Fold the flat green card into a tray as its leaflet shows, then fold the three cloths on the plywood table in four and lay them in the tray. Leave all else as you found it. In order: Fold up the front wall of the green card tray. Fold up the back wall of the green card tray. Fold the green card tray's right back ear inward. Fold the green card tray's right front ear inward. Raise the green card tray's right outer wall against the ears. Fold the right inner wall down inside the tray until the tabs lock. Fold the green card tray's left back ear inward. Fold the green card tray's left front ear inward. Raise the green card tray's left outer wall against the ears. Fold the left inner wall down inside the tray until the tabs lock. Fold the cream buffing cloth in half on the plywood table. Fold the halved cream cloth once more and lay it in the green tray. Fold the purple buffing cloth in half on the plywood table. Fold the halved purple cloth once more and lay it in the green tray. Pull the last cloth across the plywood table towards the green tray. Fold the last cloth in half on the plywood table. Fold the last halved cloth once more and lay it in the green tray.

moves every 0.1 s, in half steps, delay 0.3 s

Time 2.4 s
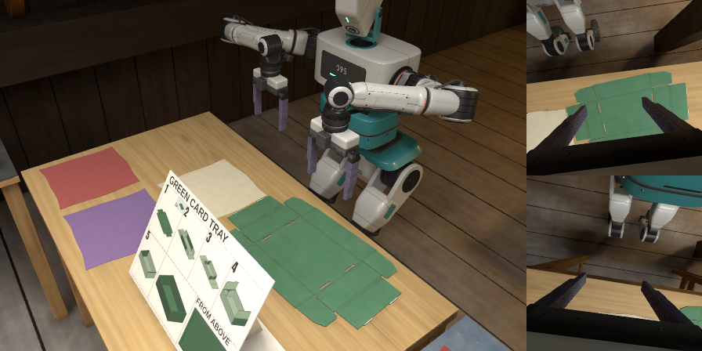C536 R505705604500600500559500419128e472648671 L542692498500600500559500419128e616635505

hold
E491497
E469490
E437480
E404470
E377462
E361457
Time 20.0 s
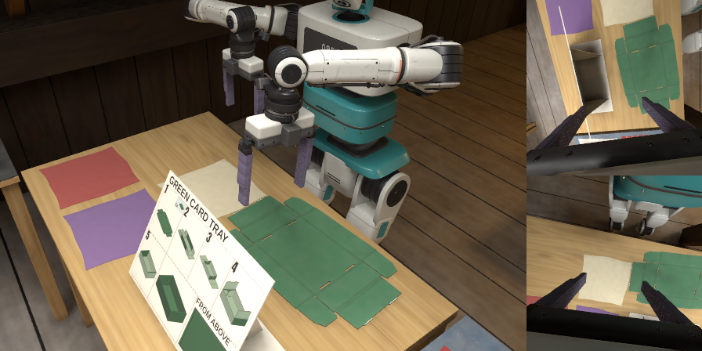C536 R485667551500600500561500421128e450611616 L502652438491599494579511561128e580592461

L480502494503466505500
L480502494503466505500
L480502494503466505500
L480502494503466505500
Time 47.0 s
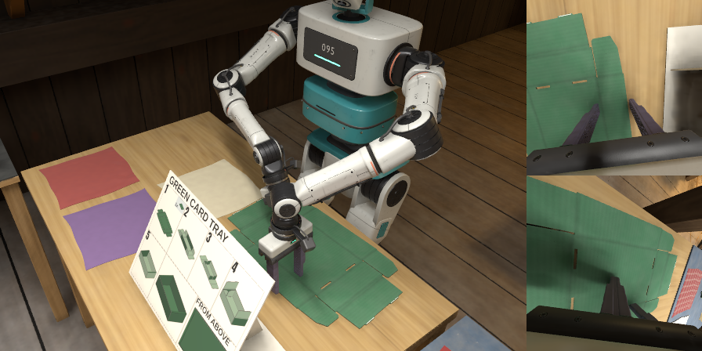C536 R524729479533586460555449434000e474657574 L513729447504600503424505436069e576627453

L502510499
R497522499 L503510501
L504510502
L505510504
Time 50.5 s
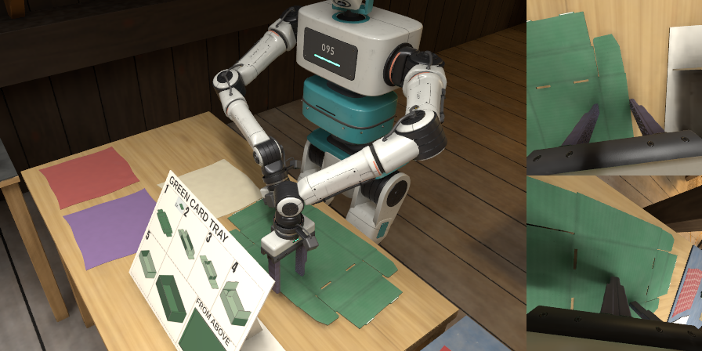C536 R524730479533586461555449434000e474657574 L514729448502600502424503435071e578626453

hold
L505500504
hold
L505498504
L507498503
L507496503
L505496504
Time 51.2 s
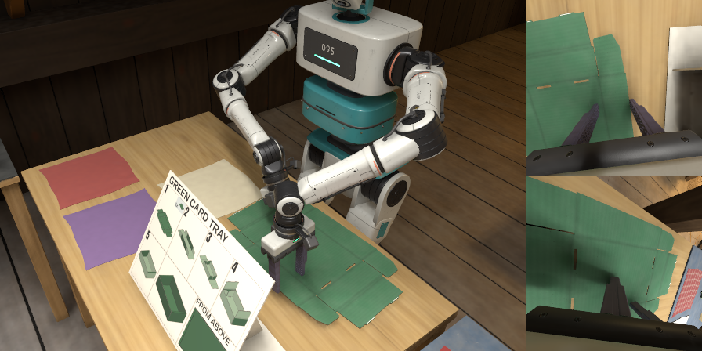C536 R524730479533586461555449434000e474657574 L514729448503600502424503435071e578626453

L505496504
hold
L502500499
hold
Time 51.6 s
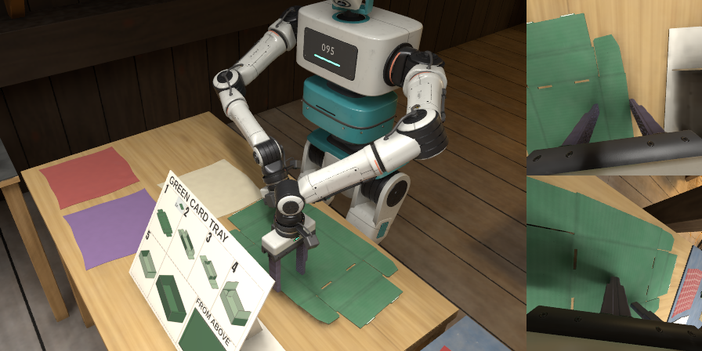C536 R524730479533586461555449434000e474657574 L514728448503600502424504435069e579625453

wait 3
R497524499
R497528499
R497532499 L499502498
hold
R497532499
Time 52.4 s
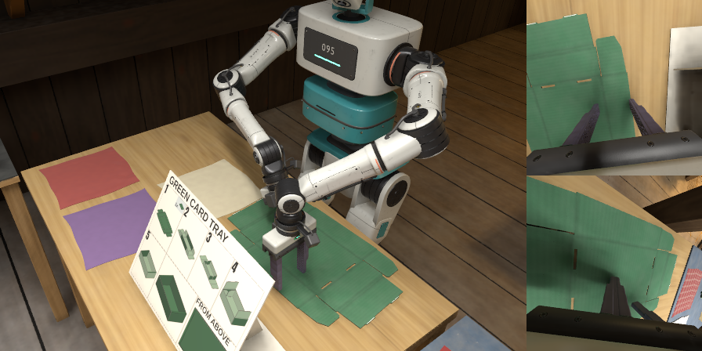C536 R524730479533586460555448435000e474658574 L515727448503600503424504436069e579625453

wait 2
R497534499 L496504498
L491506496502500499500
L485510495
L482514495502500499500
L488514496
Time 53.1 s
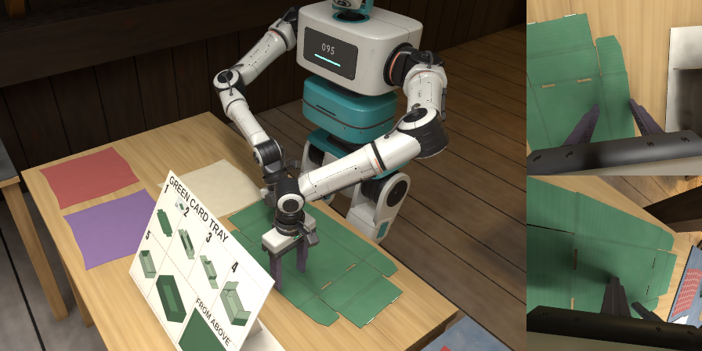C536 R524730479533585460555448435000e474658574 L514727449504600503424505436069e578625453

L496514498
L500514496
L501514497
L502510499
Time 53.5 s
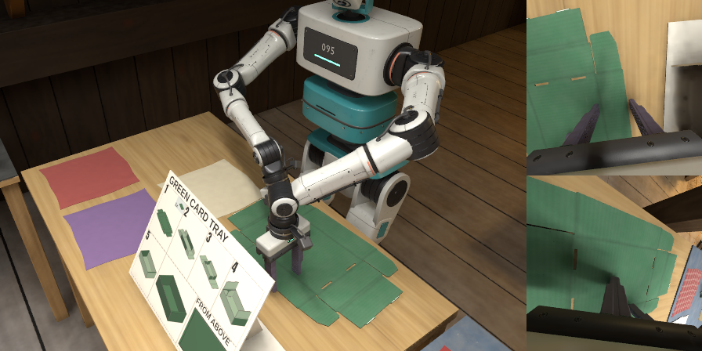C536 R524730479533585460555448435000e474658574 L512730448504600504424505436069e575627454

L503510501
L507510503
R497536499 L508510505
L509510506
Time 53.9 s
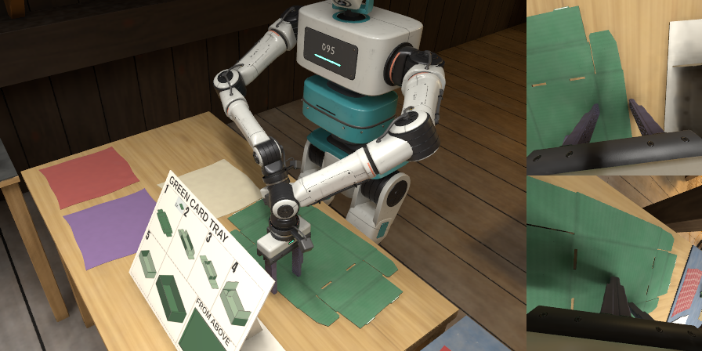C536 R524730479533585460555448435000e474658574 L512730448503600503424504436070e575628454

L509510506
L509510506
L509508506
hold
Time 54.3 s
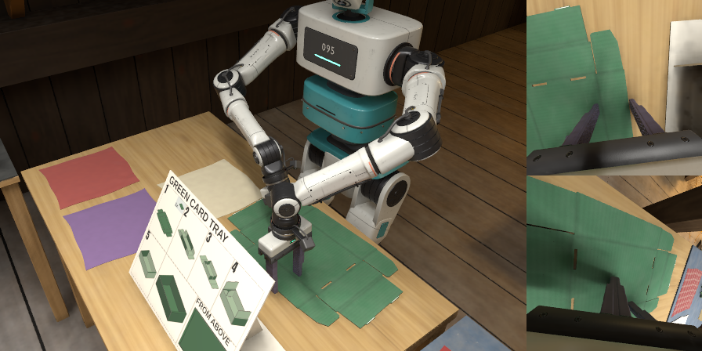C536 R524730479533585460555448435000e474658574 L513730449503600502424504436070e576627453

hold
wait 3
Re511514498 L511484507e503482498
L515462509
L522454517
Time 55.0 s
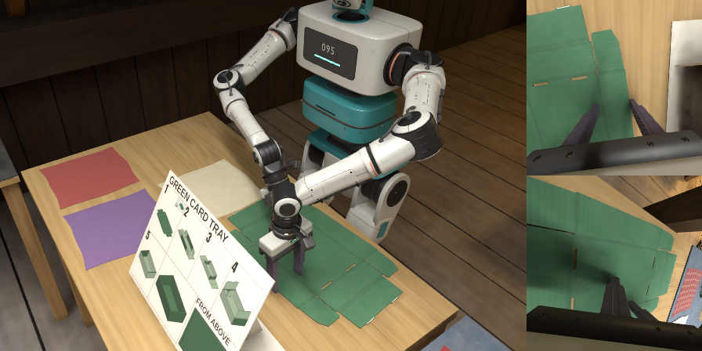C536 R524730479533585460555448435000e474658574 L513730449503600502424504435071e576627453

L528458522
L534466528
L535478525
L518488510
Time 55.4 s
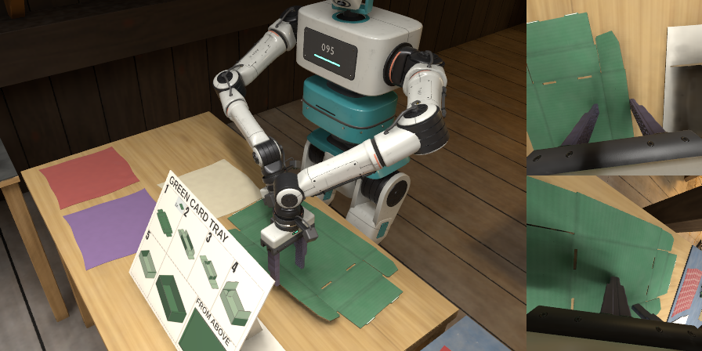C536 R524730479533585460555448435000e474658574 L515722451502600502424503435072e581620452

hold
hold
hold
hold
